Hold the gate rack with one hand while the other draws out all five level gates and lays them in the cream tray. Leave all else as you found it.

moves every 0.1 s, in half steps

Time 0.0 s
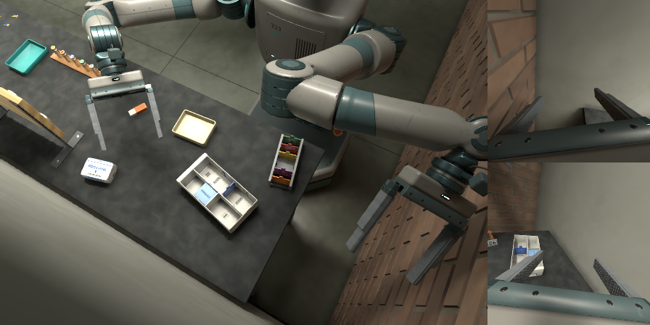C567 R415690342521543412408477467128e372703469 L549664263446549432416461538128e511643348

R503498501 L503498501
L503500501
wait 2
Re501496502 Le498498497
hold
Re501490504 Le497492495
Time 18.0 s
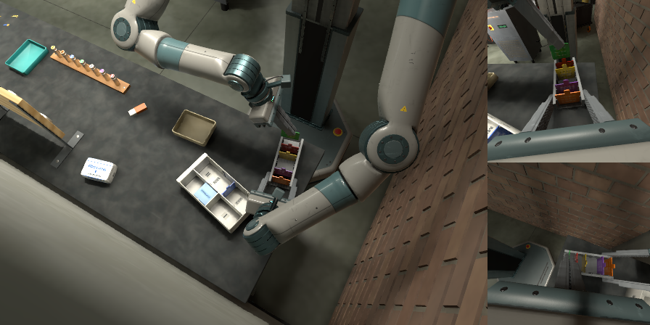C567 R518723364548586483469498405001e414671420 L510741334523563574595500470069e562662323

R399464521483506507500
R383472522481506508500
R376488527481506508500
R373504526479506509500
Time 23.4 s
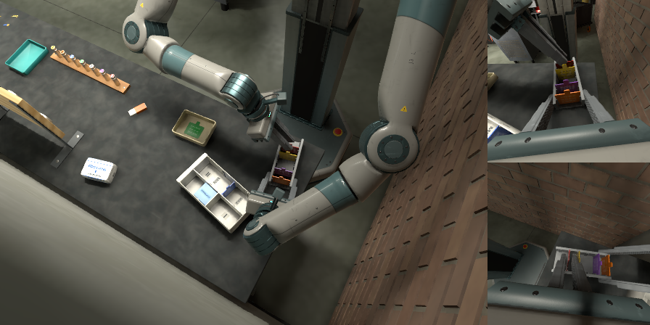C567 R518731357550585484470500405015e420678422 L510741334523563574595500470069e562662323

R509514499
hold
R501498502500500500500
hold
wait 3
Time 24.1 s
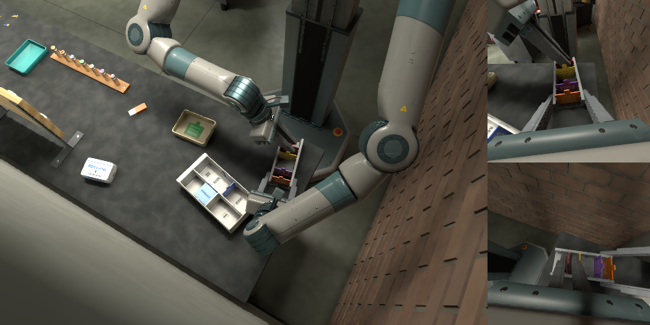C567 R520734356550585484470500405015e422679422 L510741334523563574595500470069e562662323

R499498503
hold
R498498504
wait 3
R501498502500500500485
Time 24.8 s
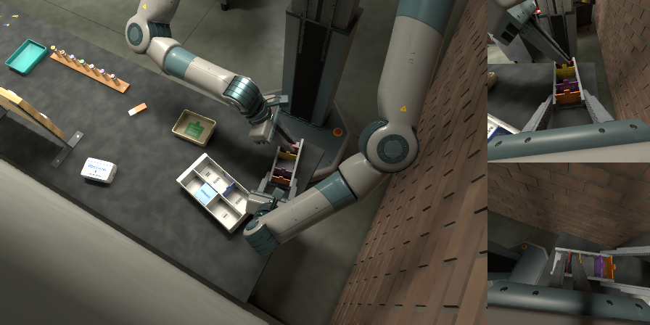C567 R519734357550585484470500405015e421679423 L510741334523563574595500470069e562662323

hold
hold
hold
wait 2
R501492502
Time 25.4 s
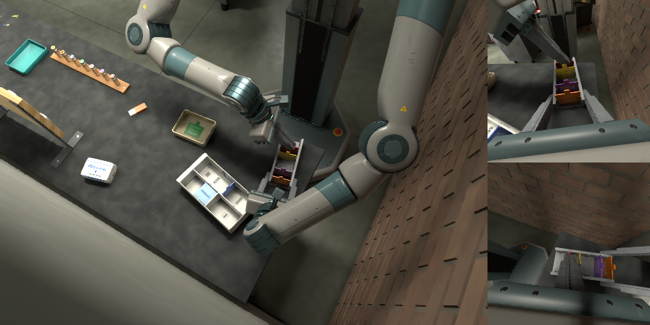C567 R519734357550585484470500405001e421679423 L510741334523563574595500470069e562662323

R501478502
R501462502
R499452503
R499450503
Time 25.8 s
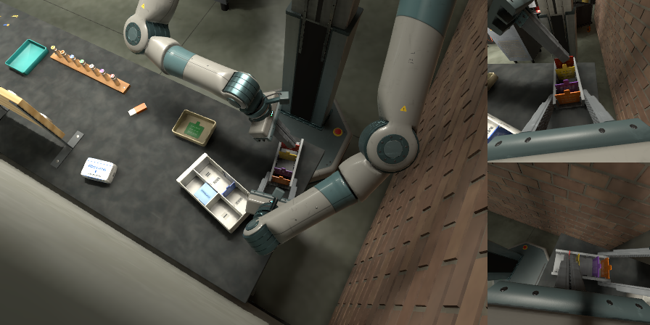C567 R519730357550585484470500405001e420678421 L510741334523563574595500470069e562662323

R499464503
hold
R501494502
hold
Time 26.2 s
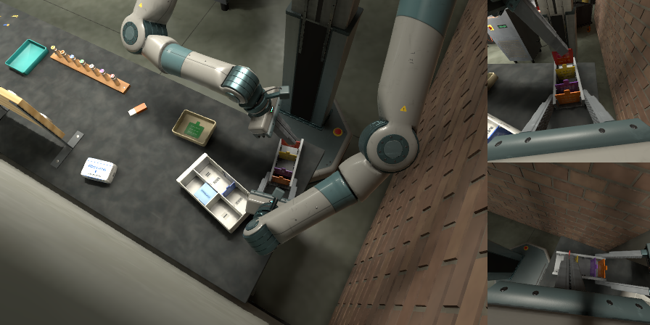C567 R519724357550585484470500405001e420676420 L510741334523563574595500470069e562662323

hold
R478488507497500502500
R454478514492502503500
R422466523487504506500
R403464531483506507500
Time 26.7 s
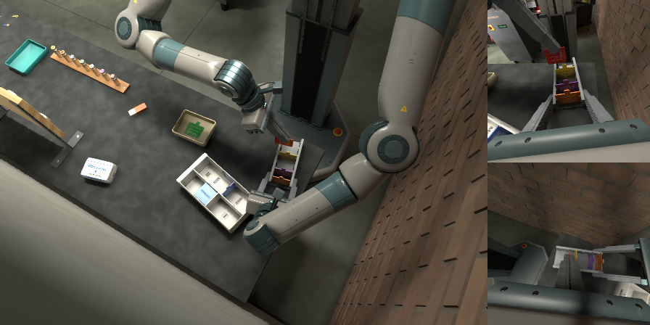C567 R513722358548585480469496405001e414674424 L510741334523563574595500470069e562662323

R386472535481506508500
R382486535481506508500
R379502535479506509500e423462611
R380512536479506509500
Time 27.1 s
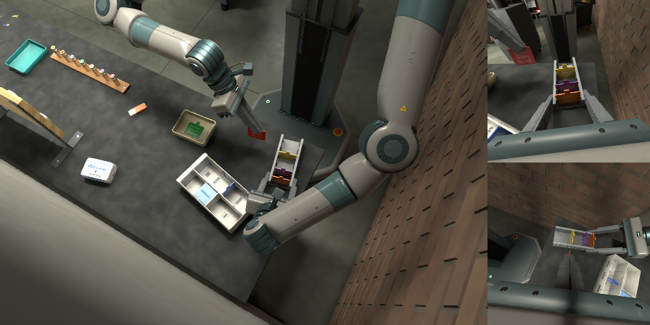C567 R492718364543584469466483408001e400669441 L510741334523563574595500470069e562662323

R380518536479506509500
R380520536479506509500
R379518535479506509500
R379518535479506509500
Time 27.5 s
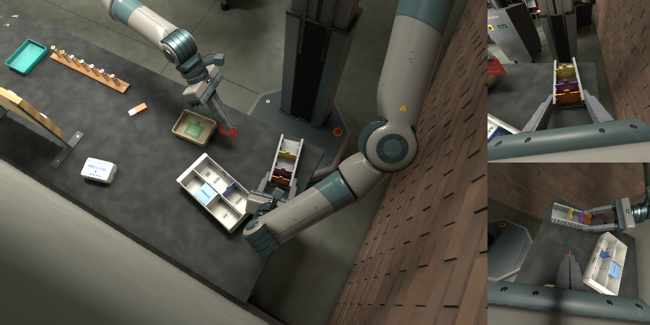C567 R471722369538582457464470412001e390662463 L510741334523563574595500470069e561662323

R379518535479506509500
R382520535479508509500e472444603
R396530531479508509500
R417540526481506508500
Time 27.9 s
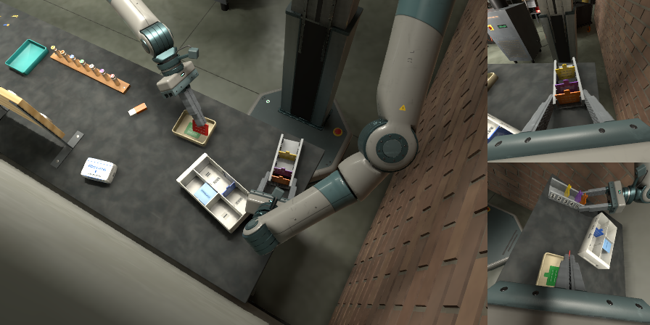C567 R450726375532577445462458418001e385653482 L510741335523563574595500470069e561662323

R445546515486504507500
R468544509489504505514
R486530504
hold
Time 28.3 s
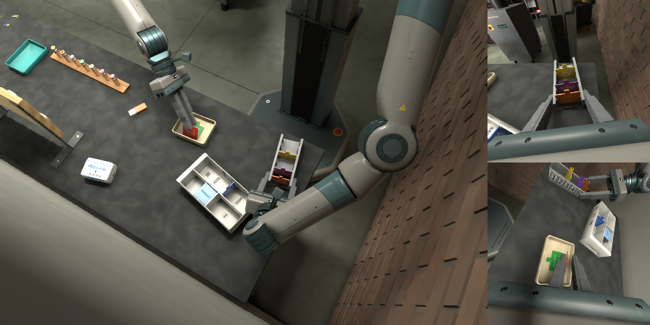C567 R442734377528574439461451422015e386653489 L510741334523563574595500470069e562662323

hold
hold
R504498502
R506498506
R512500518
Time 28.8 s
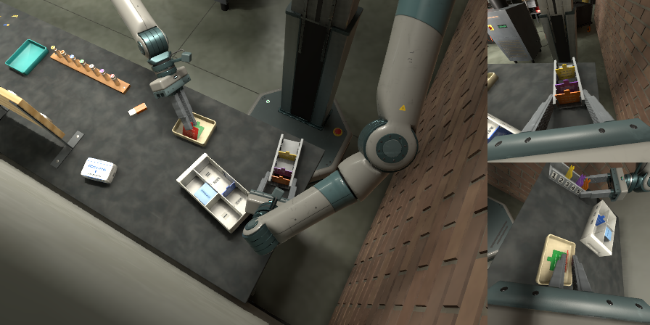C567 R442734377528574439461450422015e386653489 L510741334523563574595500470069e561662323

R518504531
R523506542
R523504542
R518502531
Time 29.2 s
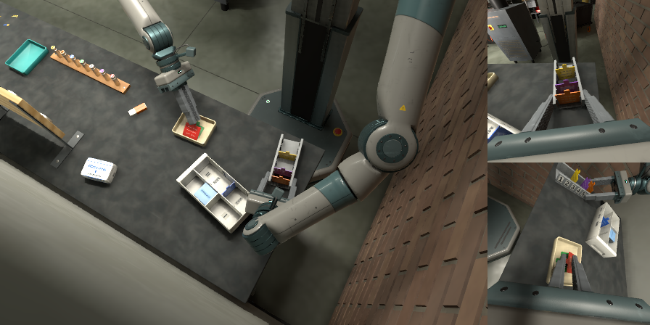C567 R445735383528574439461450422015e388654494 L510741335523563574595500470069e562662323

hold
hold
hold
hold
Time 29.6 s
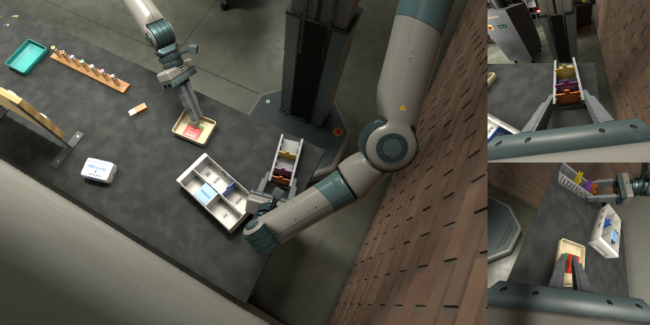C567 R446735385528574439461450422015e388654495 L510741334523563574595500470069e561662323

hold
hold
R506498501
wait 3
R511476495502498499500
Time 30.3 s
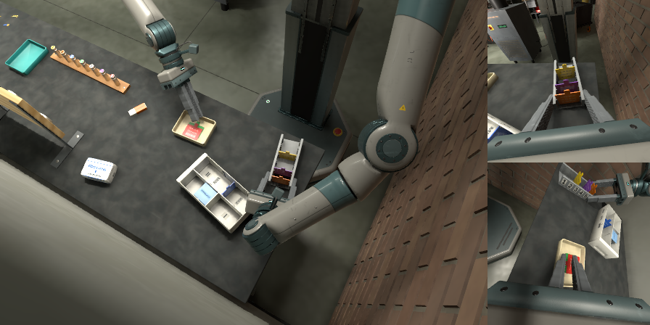C567 R446735385528574439461450422015e388654495 L510741334523563574595500470069e561662323

R524454489506498498500
R554446473514496496500
R586456460519494492500e497528406
R609474447522492490500 L503498501
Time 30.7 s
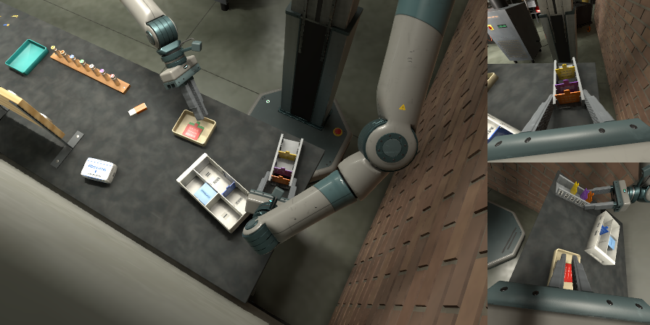C567 R453728381531577444461456419015e387655488 L510741335523563574595500470069e561662323

R617486441524492489500
R619494440524492489500
R622496441525492491500
R622496441525492491500e549548353
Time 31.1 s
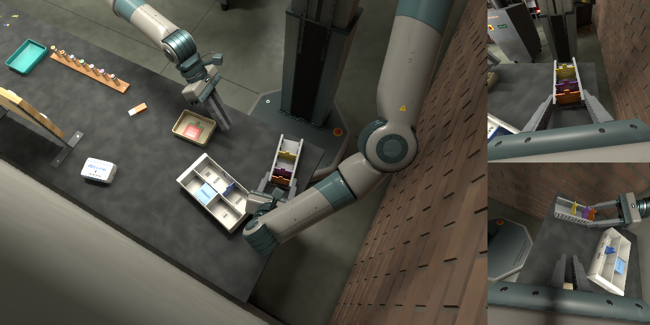C567 R471727372538581455463469412015e393666464 L510741334523563574595500470069e561662323

R620496439525492491500e555536348
R619496440524492489500
R619496440522492490500
R617494441522492490500
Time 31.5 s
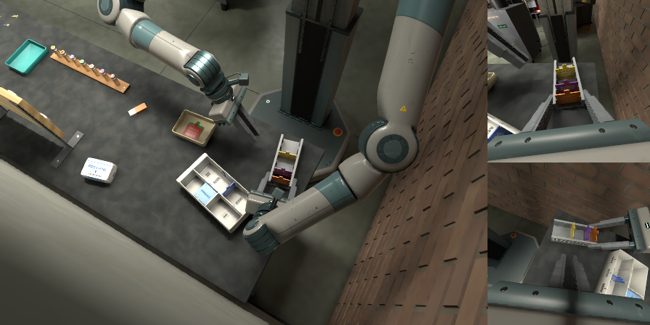C567 R492726362545584470466485407015e404672439 L510741334523563574595500470069e562662323

R615496445522492490500
R597510455517494493500
R577528468511496495500
R553542479
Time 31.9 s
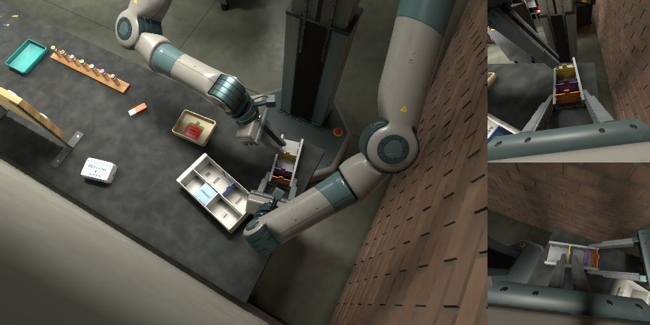C567 R513728352550585484470499405015e417675422 L510741334523563574595500470069e562662323

R536542488
R521530496
hold
hold
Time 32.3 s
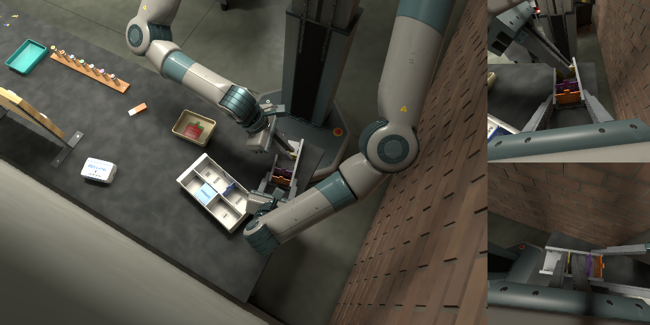C567 R518734350551585484470500405015e422678420 L510741334523563574595500470069e562662323

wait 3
R498498501
R497498502
hold
hold
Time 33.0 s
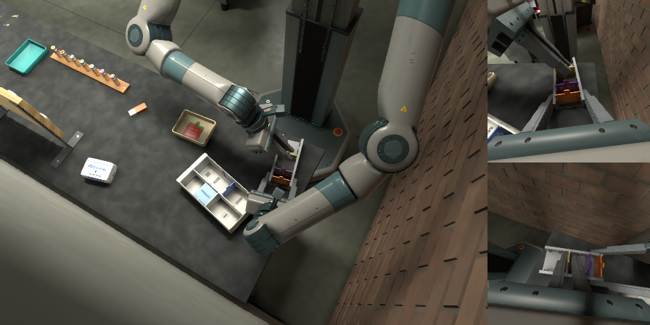C567 R517734350551585484470500405015e422678420 L510741334523563574595500470069e562662323

hold
R499498503500500500485
hold
hold
